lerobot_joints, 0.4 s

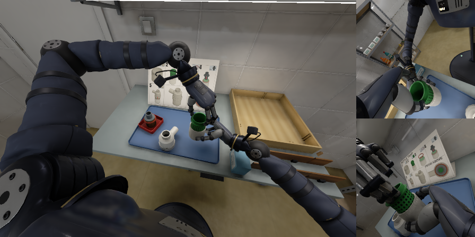R joints 44 33 -66 109 -93 22 -132, 434 103 122, -41 88 -24, 91 43 0, 61, tips 16 8 125, 24 83 125, 6 83 125, -10 42 56, -22 42 50. L joints 111 51 -102 112 129 -60 -51, 429 107 207, 7 -2 -100, 22 98 0, 50, tips 15 -15 124, 24 -79 125, 6 -80 126, -10 -42 56, -22 -42 51. Torso joints 624. Camera 121 36 534, 60 31 -74, 46 -89 0
{"right_j1.pos": 44.4, "right_j2.pos": 32.9, "right_j3.pos": -65.7, "right_j4.pos": 108.9, "right_j5.pos": -93.0, "right_j6.pos": 22.1, "right_j7.pos": -132.3, "right_grip.pos": 63, "right_thumb_x.pos": 16.1, "right_thumb_y.pos": 7.6, "right_thumb_z.pos": 124.6, "right_index_x.pos": 23.6, "right_index_y.pos": 83.3, "right_index_z.pos": 125.0, "right_middle_x.pos": 5.7, "right_middle_y.pos": 83.4, "right_middle_z.pos": 124.9, "right_ring_x.pos": -10.0, "right_ring_y.pos": 42.4, "right_ring_z.pos": 56.0, "right_little_x.pos": -21.7, "right_little_y.pos": 41.7, "right_little_z.pos": 50.4, "left_j1.pos": 111.4, "left_j2.pos": 50.7, "left_j3.pos": -102.2, "left_j4.pos": 112.2, "left_j5.pos": 129.2, "left_j6.pos": -60.4, "left_j7.pos": -51.0, "left_grip.pos": 52, "left_thumb_x.pos": 15.2, "left_thumb_y.pos": -14.8, "left_thumb_z.pos": 124.4, "left_index_x.pos": 23.5, "left_index_y.pos": -79.2, "left_index_z.pos": 125.0, "left_middle_x.pos": 6.3, "left_middle_y.pos": -80.3, "left_middle_z.pos": 125.6, "left_ring_x.pos": -10.4, "left_ring_y.pos": -42.1, "left_ring_z.pos": 56.1, "left_little_x.pos": -21.8, "left_little_y.pos": -41.5, "left_little_z.pos": 50.7, "t1.pos": 623.5}

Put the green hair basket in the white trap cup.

{"right_j1.pos": 44.5, "right_j2.pos": 32.9, "right_j3.pos": -65.7, "right_j4.pos": 108.9, "right_j5.pos": -93.1, "right_j6.pos": 22.1, "right_j7.pos": -132.1, "right_grip.pos": 48, "right_thumb_x.pos": 17.8, "right_thumb_y.pos": 42.6, "right_thumb_z.pos": 118.6, "right_index_x.pos": 22.0, "right_index_y.pos": 65.6, "right_index_z.pos": 122.3, "right_middle_x.pos": 5.7, "right_middle_y.pos": 67.9, "right_middle_z.pos": 121.4, "right_ring_x.pos": -10.3, "right_ring_y.pos": 41.8, "right_ring_z.pos": 56.4, "right_little_x.pos": -21.3, "right_little_y.pos": 41.8, "right_little_z.pos": 50.3, "left_j1.pos": 109.2, "left_j2.pos": 50.9, "left_j3.pos": -105.1, "left_j4.pos": 113.3, "left_j5.pos": 126.9, "left_j6.pos": -56.8, "left_j7.pos": -52.6, "left_grip.pos": 36, "left_thumb_x.pos": 16.1, "left_thumb_y.pos": -28.7, "left_thumb_z.pos": 122.6, "left_index_x.pos": 22.9, "left_index_y.pos": -73.2, "left_index_z.pos": 124.4, "left_middle_x.pos": 6.3, "left_middle_y.pos": -72.2, "left_middle_z.pos": 123.2, "left_ring_x.pos": -10.6, "left_ring_y.pos": -42.4, "left_ring_z.pos": 55.9, "left_little_x.pos": -21.3, "left_little_y.pos": -41.1, "left_little_z.pos": 51.5, "t1.pos": 623.3}
